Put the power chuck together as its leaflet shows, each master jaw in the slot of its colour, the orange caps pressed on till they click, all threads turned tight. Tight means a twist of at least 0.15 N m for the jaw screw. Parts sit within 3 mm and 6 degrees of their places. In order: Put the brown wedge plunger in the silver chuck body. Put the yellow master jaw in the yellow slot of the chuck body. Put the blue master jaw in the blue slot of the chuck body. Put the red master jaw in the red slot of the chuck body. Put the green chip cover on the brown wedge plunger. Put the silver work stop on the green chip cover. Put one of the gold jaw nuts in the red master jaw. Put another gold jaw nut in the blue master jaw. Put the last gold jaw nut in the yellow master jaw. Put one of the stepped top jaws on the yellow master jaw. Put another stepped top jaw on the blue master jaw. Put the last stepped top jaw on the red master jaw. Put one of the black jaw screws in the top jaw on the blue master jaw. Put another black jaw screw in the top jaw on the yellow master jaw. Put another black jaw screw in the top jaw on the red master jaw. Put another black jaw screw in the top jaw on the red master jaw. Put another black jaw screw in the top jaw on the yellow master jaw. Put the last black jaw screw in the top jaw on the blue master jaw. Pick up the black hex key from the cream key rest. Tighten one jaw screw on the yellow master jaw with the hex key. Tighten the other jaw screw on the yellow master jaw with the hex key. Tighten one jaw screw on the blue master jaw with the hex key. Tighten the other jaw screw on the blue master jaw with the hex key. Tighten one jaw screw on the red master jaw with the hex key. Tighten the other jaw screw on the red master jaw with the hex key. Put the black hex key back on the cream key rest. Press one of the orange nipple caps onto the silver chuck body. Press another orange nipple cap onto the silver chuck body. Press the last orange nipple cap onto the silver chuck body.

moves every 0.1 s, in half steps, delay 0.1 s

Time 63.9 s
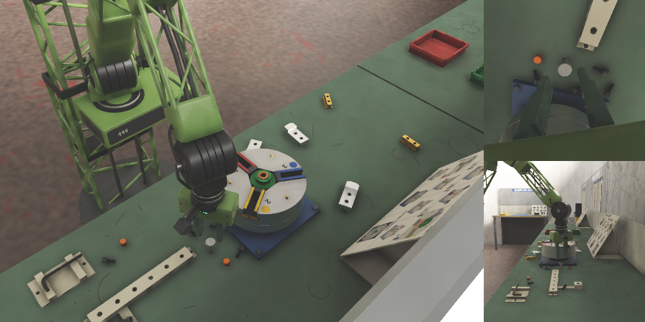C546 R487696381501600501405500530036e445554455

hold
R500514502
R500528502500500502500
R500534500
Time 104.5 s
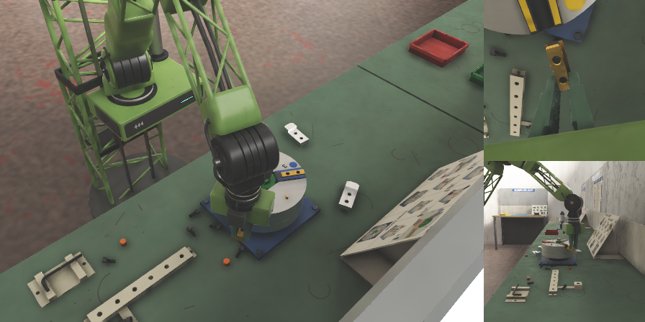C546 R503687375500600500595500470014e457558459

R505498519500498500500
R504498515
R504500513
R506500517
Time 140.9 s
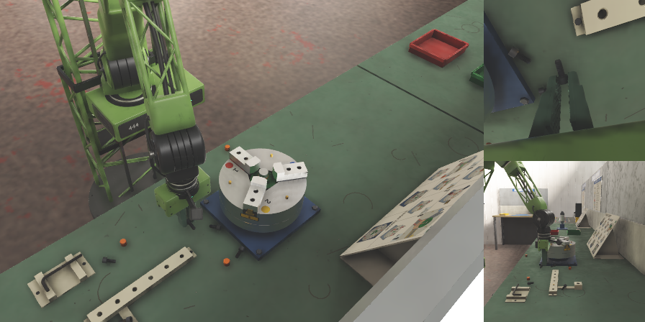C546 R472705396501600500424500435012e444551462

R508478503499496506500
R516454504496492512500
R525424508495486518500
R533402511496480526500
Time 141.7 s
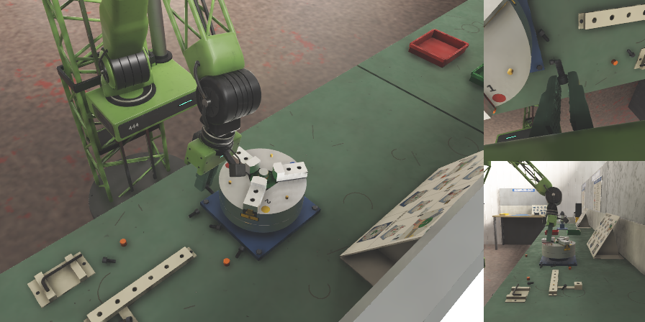C546 R482674400474596494441480422012e448544480

R560414521505466549500
R571442524510462560500
R581470528514462569500
R585488530518462573500
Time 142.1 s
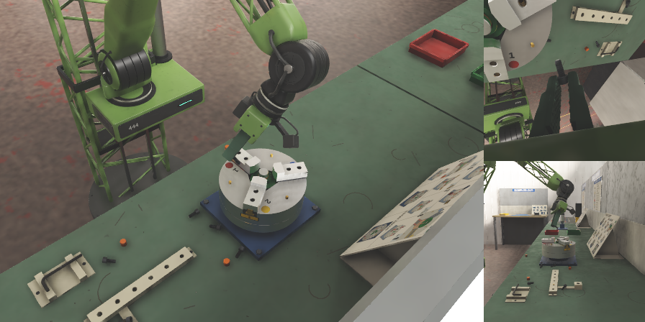C546 R496657405443581487474467409012e461545486

R589502531523464576500
R589504531527470579500
R585518530529476577500
R579536527530484571500
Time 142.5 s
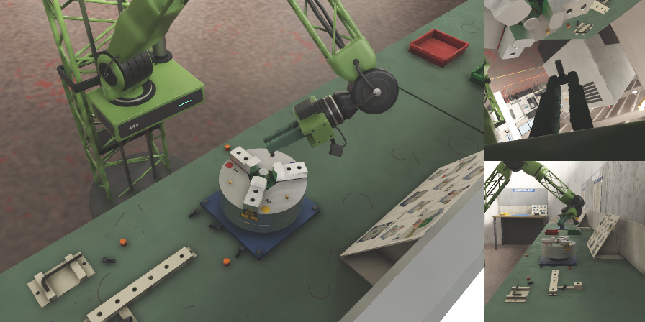C546 R514656411412544480512480403012e490561482

R558548520523490554500
R529550510512496528500
R506536503505498509500
R502520500504500503500
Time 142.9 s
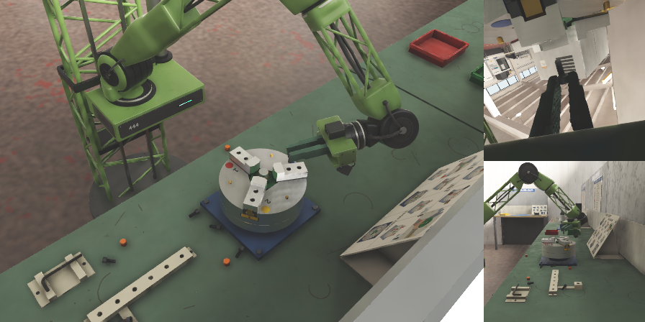C546 R524665415404517478522499402012e511578478

hold
R500502500
hold
hold
hold
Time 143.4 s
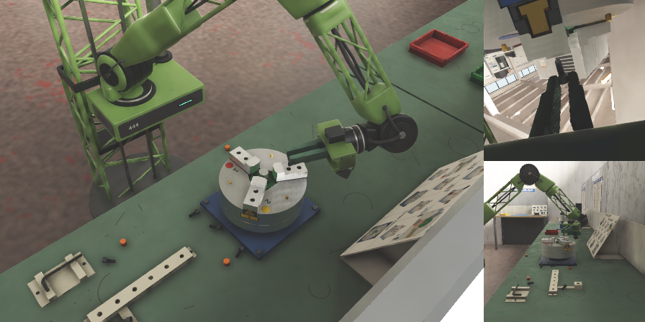C546 R524667415404517478522500402012e513580477

R500504500
R498508500
R498510500
R498510500
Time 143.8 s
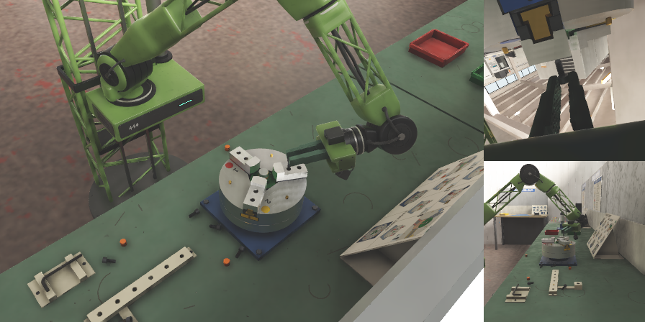C546 R524668415404517478522500402012e513581477

R500512500
R500512500
R500512500
R500510500
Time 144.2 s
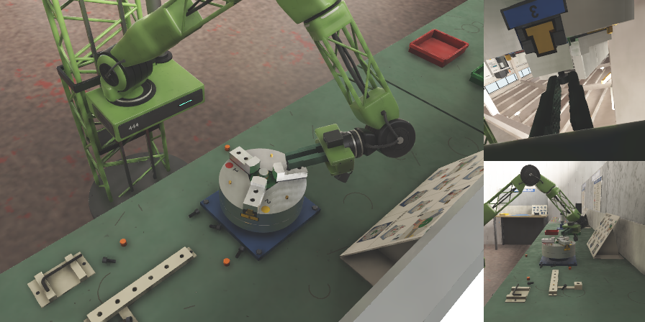C546 R524671415404517478522500402012e514582476

R500510500
R500510500
R500510500
R500508500
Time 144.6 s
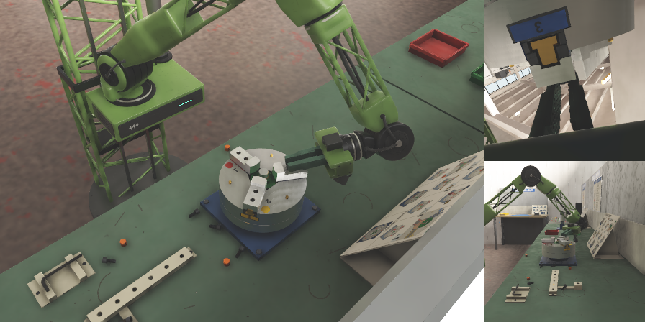C546 R524673415404517478522500402012e515583475

hold
hold
R500498500498500500510
R500498500498500500504
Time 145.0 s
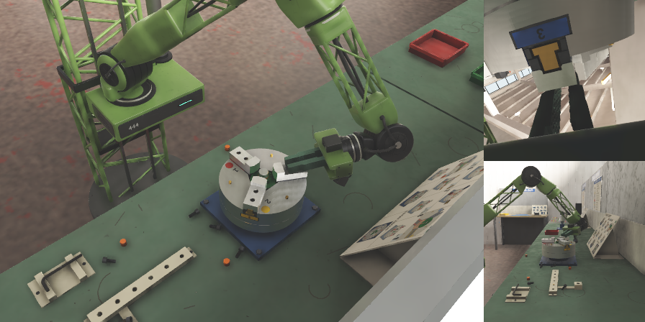C546 R524674415404517478522500402013e515583475

R500500500500500500500
hold
hold
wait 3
R500482500
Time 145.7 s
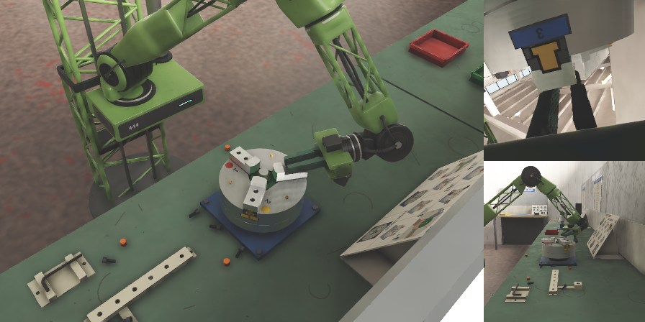C546 R524673415404517478522500402017e515583475

R494466497500500500503
R473466478501500496503
R450480452501502492503
R427492429502502488500
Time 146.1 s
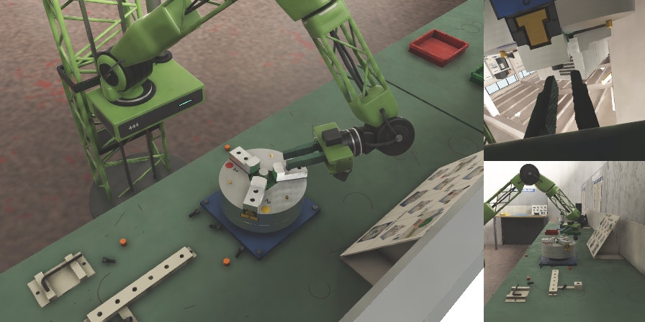C546 R522668413404518478522500402020e511580476

R415496419502502486503
R409500414502502486500
R408500412502502486503
R408498412502502484500
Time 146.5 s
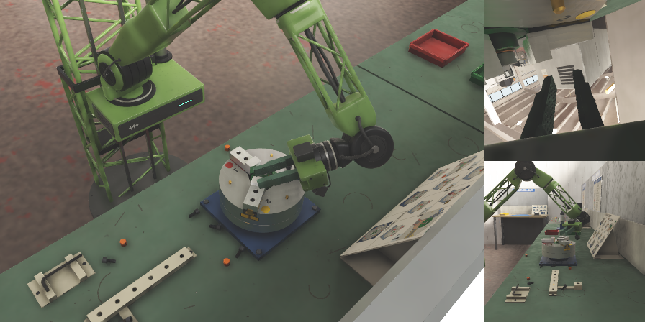C546 R505667396406527481520499402025e498575467

R408500412502504484504
R410500412502504486500
R410502412502502486500
R409510414502502484500
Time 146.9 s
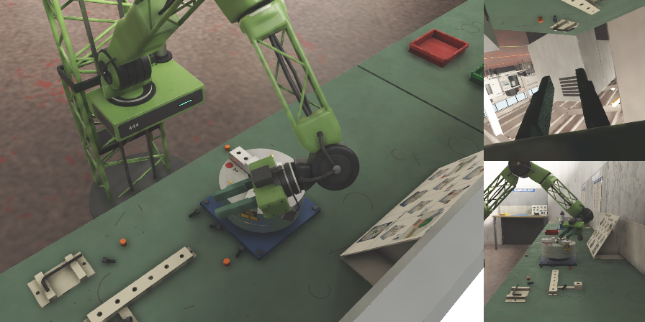C546 R485667377409538484517499401031e484572457

R411526417502502486503
R416548421502502488500
R423566428502502488500
R431582433502502488500
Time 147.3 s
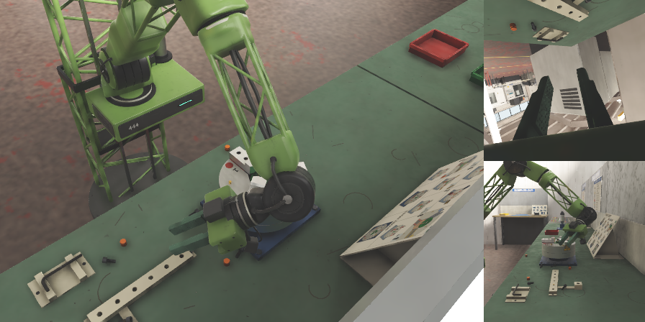C546 R466673360413547487514499401034e472573446

R436590436502502488500
R440588441501502490500
R443582445501502490500
R456566457501500492500
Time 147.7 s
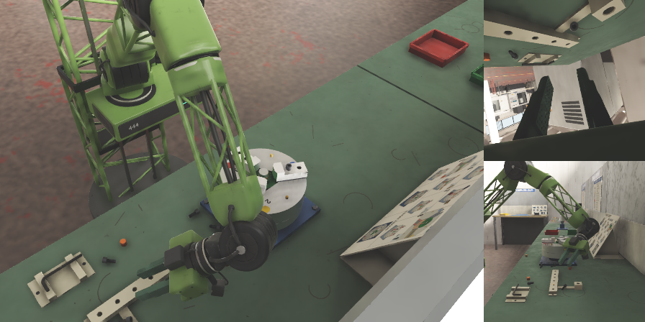C546 R451691346416554490512500401034e465583432

R470542471
R486520488498500498500
hold
hold
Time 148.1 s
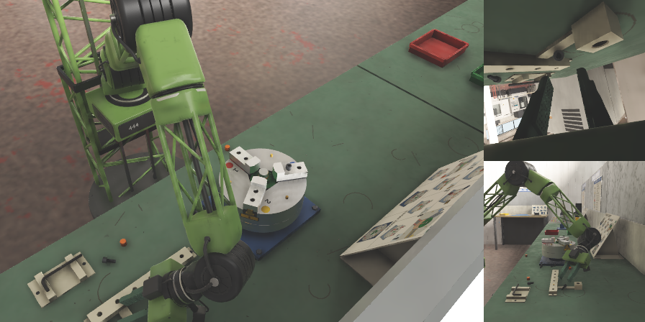C546 R444701339418557491511500401034e461589425

hold
R500514498502500500490
R500526498502500500487
R502530498
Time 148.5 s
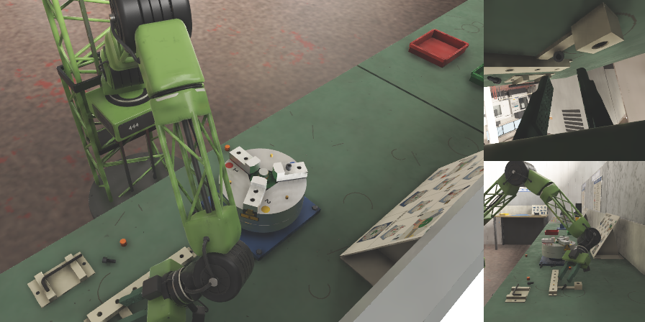C546 R444702339419557491511500401034e461589424

R502520500
R500516500
R500514500
R500508500
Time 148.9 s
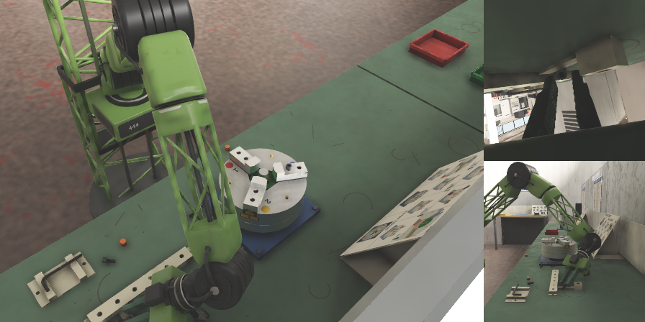C546 R444707339418557491511500401021e462592422

hold
R500500500500500500479
hold
hold
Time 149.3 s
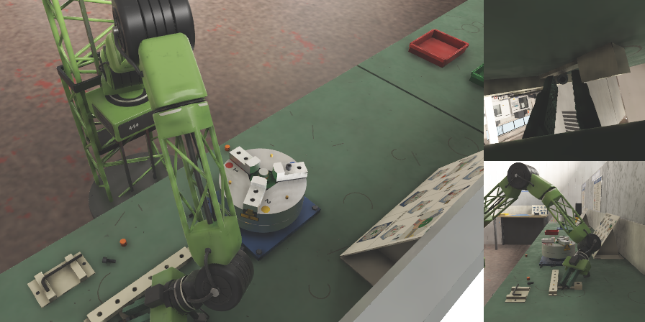C546 R444708339418557491511500401019e462593422

hold
R500498500
R500486500
R500470500
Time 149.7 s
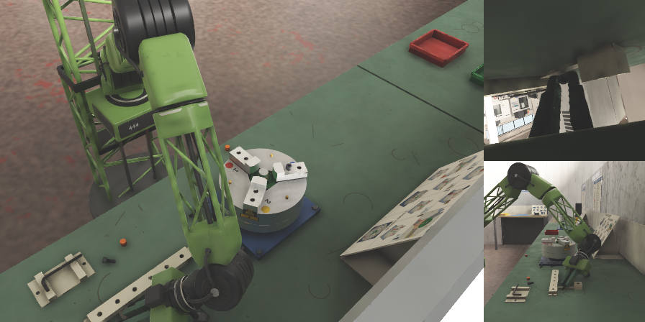C546 R445708339418557491511500401012e462592422

R500464500
R500468500
R500482500
hold
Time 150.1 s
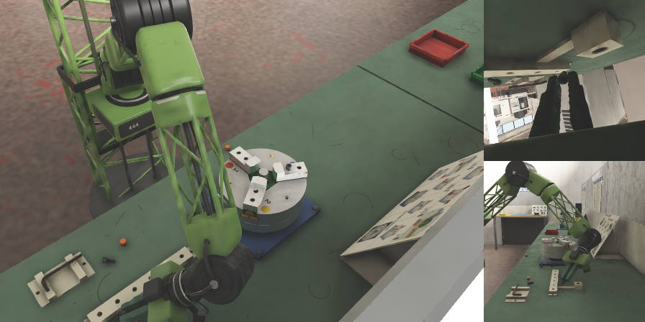C546 R445701339419557491511500401012e461589424

hold
hold
R511484510505498495500
R523464522510494489500
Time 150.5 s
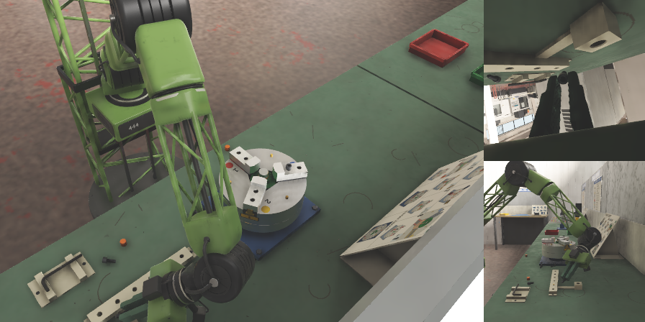C546 R445700339419557491511501401012e461589425

R537438536515492482500
R550424546522490477500
R557414553524488473500
R562414557524486471500
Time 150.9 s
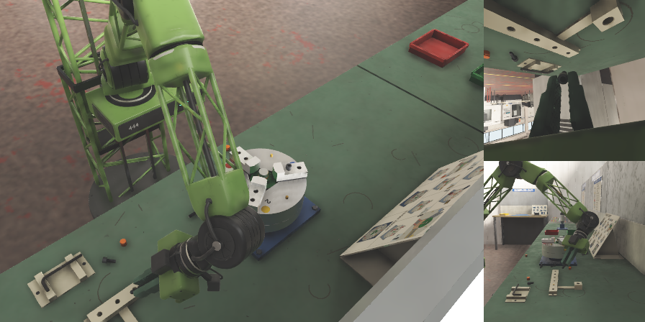C546 R454687347428569494519511402012e460578434

R570426563527482467500
R577440570529478464500
R584460575530476460500
R590480580529474456500
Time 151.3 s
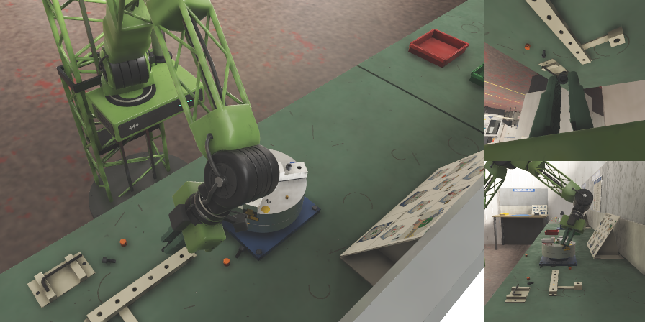C546 R469672361447585500537523410012e457564450

R591494582527472453500
R591500584525470453500
R591504582523470451500
R593508582521470451500
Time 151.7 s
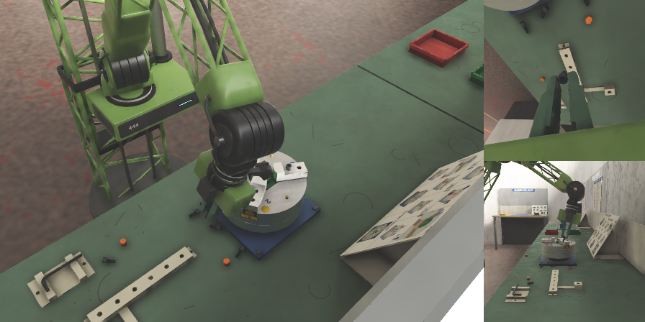C546 R488671379476597508563522425012e454555461

R589508582517470452500
R582510574512472455500
R561506555509480465500
R539504536505486477500
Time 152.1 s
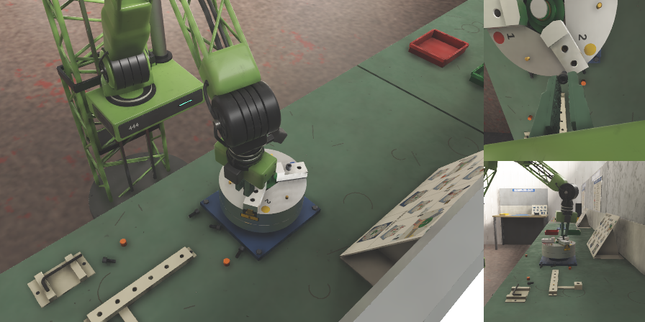C546 R506672395505598517582506442012e453550469

R521504519504492486500
R509502507
hold
hold
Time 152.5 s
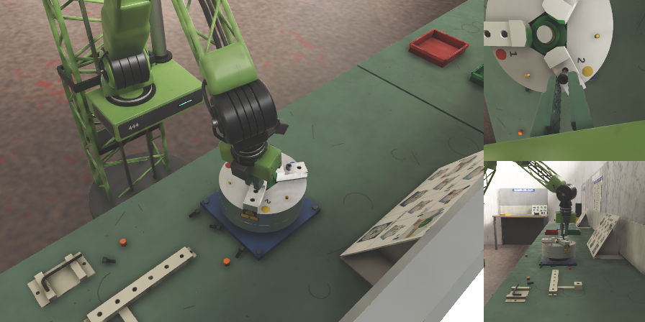C546 R510673398512597520584500446012e453549471

hold
R500504502
R502508502
R502510502
R502512500
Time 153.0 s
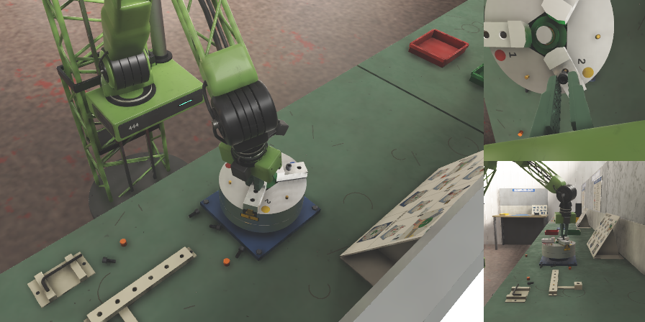C546 R510674399512597520584500446012e453550470

R500512500
R500512500
R500510500498500500500
R500510500
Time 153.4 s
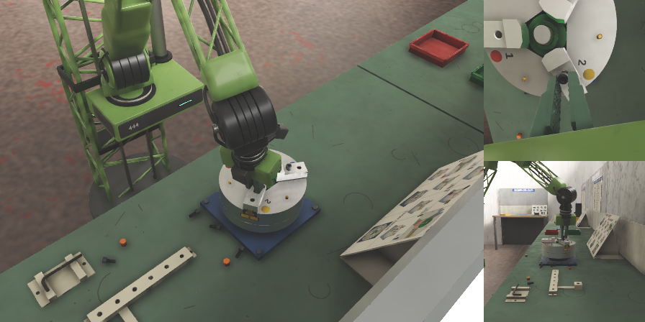C546 R510676399512597519584500446012e453550469

R500510500
R500510500
R500510500
R500506500
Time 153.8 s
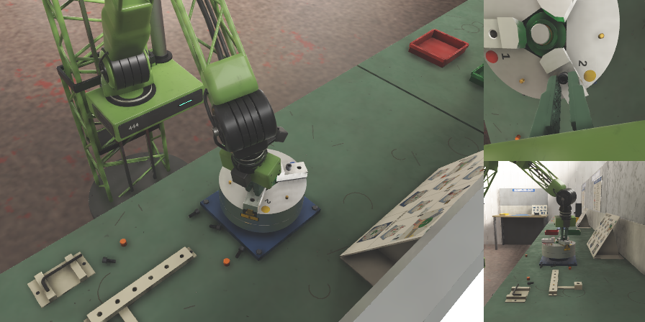C546 R510678399512597519584500446012e454551469

hold
R500500500
hold
R500500500500500500510
R500498500500500500504
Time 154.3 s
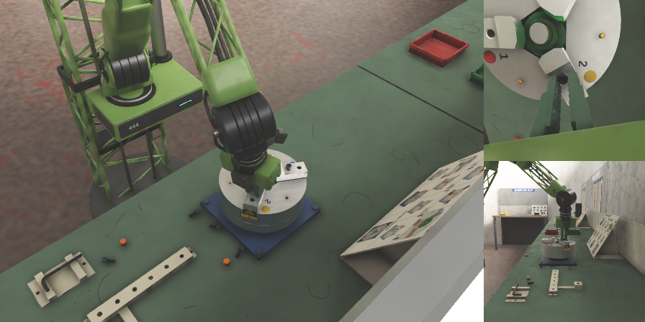C546 R510679399512597519584500446012e454551468

hold
hold
hold
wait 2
R500486500
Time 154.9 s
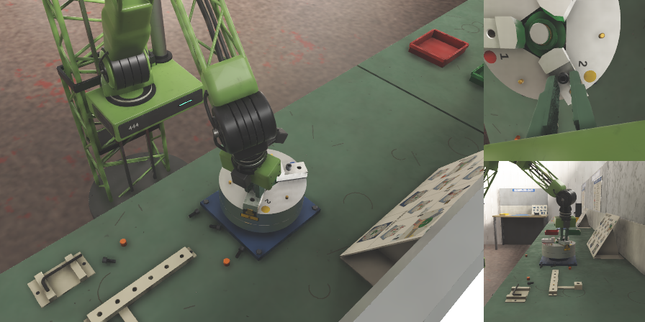C546 R510679399512597519584500446016e454551468

R499472496500502500503
R489472478500510502500
R478484454497520504505
R469494433497530504500
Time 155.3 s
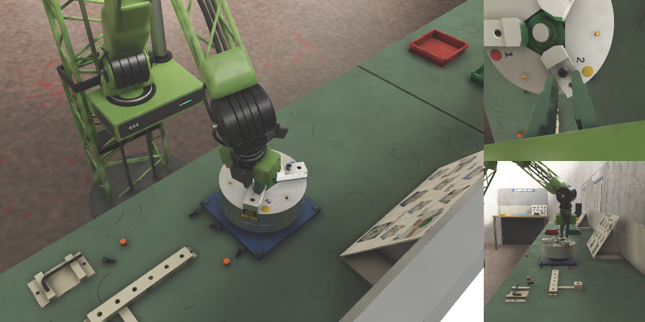C546 R510674397512598518583500444019e453550469

R464496426497534504500
R471502437497528504500
R480500459497518504500
R491500480498510502500
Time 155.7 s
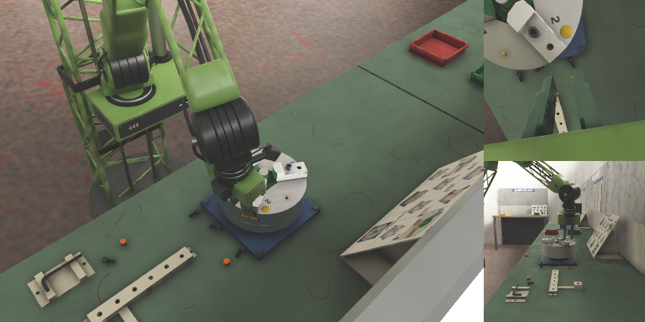C546 R503674383513598514569501427024e450553463

hold
hold
hold
B499503496
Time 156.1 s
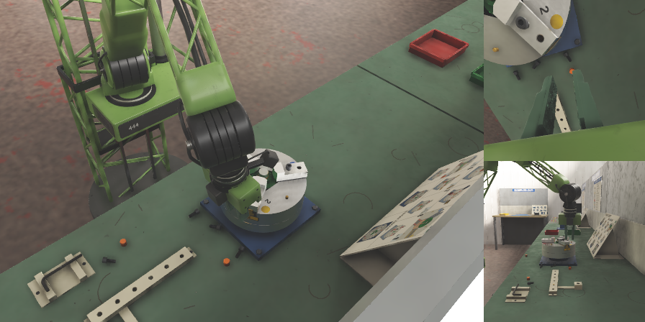C546 R502674380513598512565501424024e449553462

B499510486
R500498500 B500521471
B498532456
B496541444
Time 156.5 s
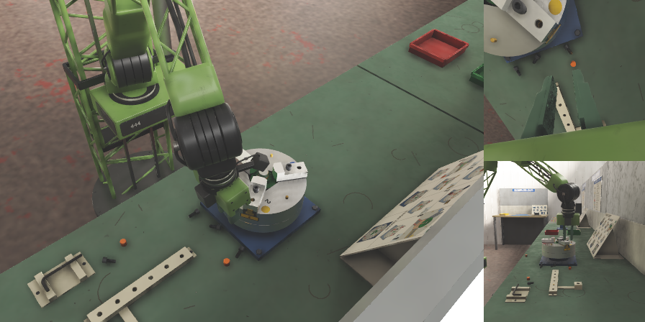C546 R496674378514598512561501421024e448553463

B495547435
B492550430
B488550428
B486547429
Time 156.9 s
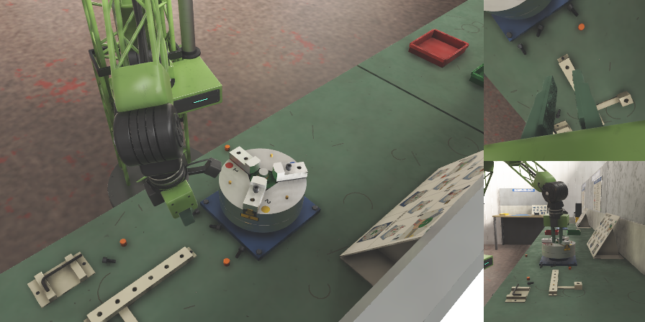C546 R473674378516598509544501410024e443553469

B486542434
B487535443
B488527454
B490518468
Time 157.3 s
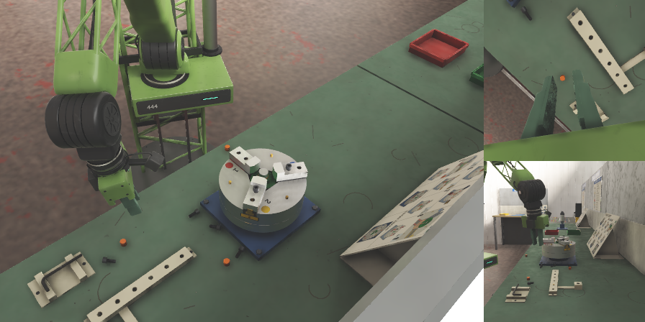C546 R448673383517598506527501404024e436553478

B495509483
hold
hold
hold
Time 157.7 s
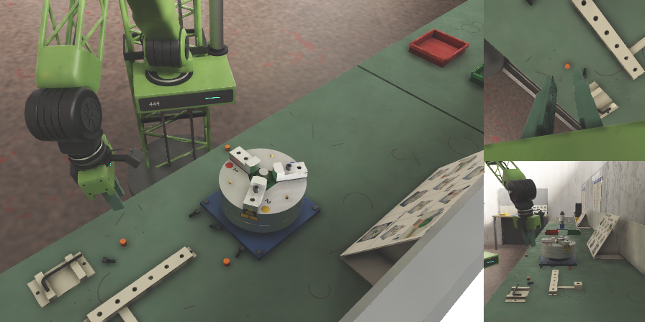C546 R442674385517598505522501403024e433553482

hold
hold
hold
R491520493500504500503
R482544485500510502506
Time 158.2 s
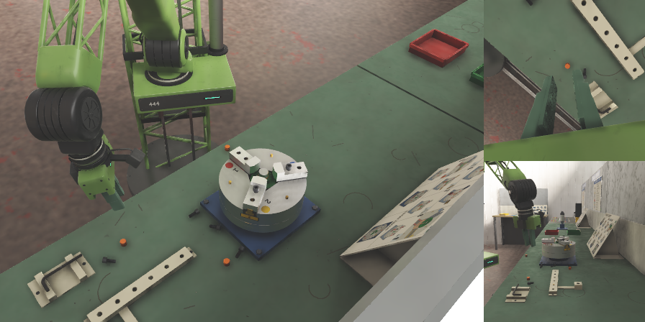C546 R442674385517598505522501403024e433553482

R469574473499518504500
R460590466499524504503
R455602463497528504500
R457600463497526504500
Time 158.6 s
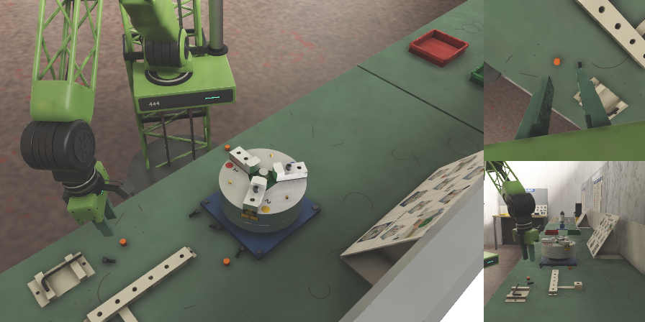C546 R435690379516599502508501400033e431559473

R466576473498520502500
R477554480500514502500
R489524494
R496508497
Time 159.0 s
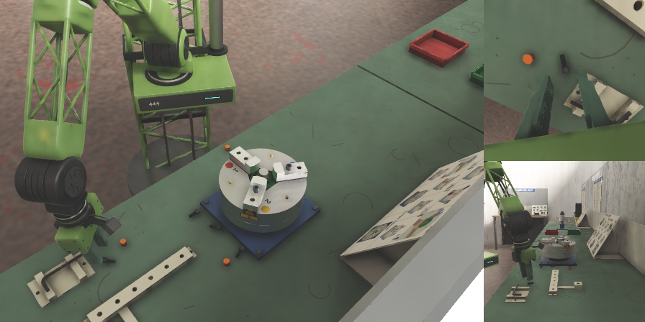C546 R428705374514599500495501400033e427568463

hold
hold
R500512500498500500492
R500524498498500500489
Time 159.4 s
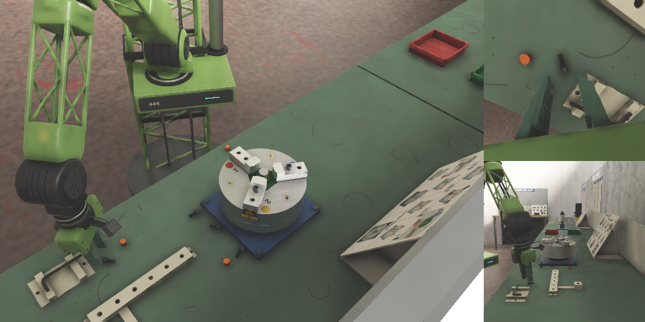C546 R428706373514599499495500400033e426569462

R500528498
R500522498
R500516500
R500514500
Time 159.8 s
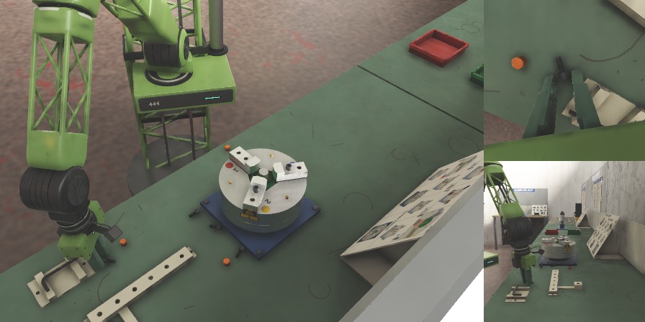C546 R428711373514599499494500400022e426571460

hold
hold
hold
R500500500500500500479
hold
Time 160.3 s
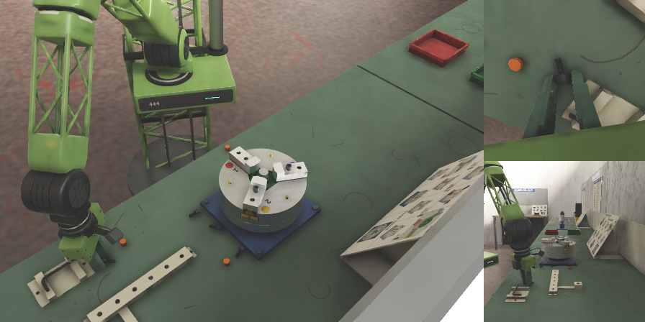C546 R428712373514599499494500400022e426572459

hold
hold
hold
hold
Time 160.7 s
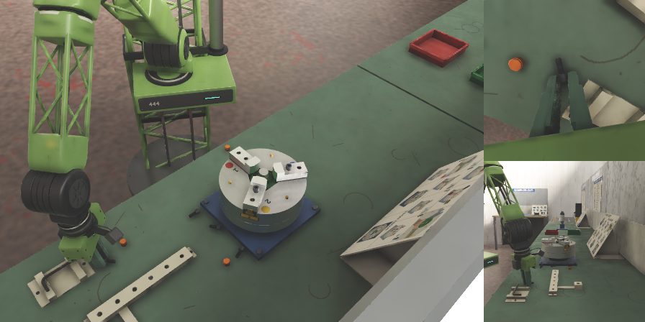C546 R428712373514599499495500400012e426572459

R500492500
R500478500
R500466500
R500466500
R500476500
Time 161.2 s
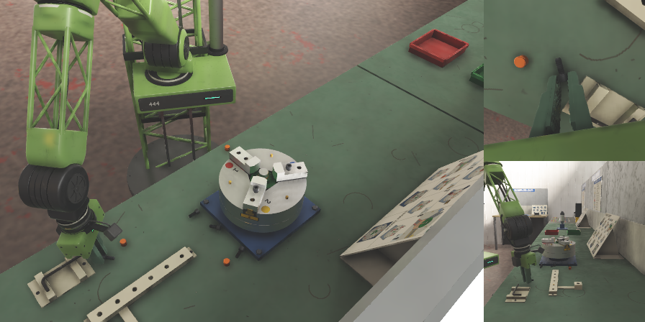C546 R428708373514599499494500400012e426570461

R500488500
hold
hold
R513482508501516496500
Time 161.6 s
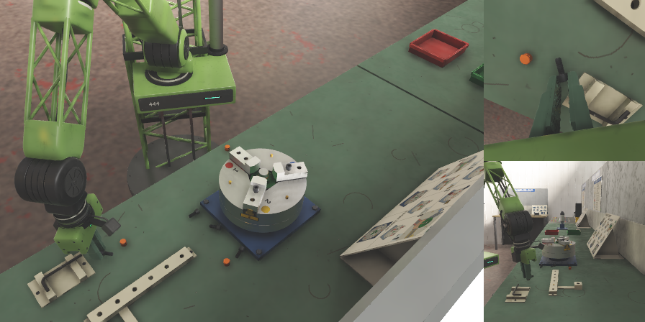C546 R428705373514599499495500400012e426568463

R528462518501534490500
R546434529505554480500
R562418535510570473500
R569404542514578470500
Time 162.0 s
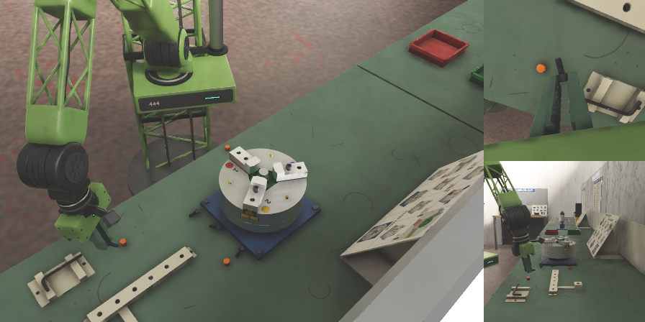C546 R433697377521598496471502404012e427563469

R573404543517580466500
R573416543521580465500
R573430541525578463500
R573452543530574462500
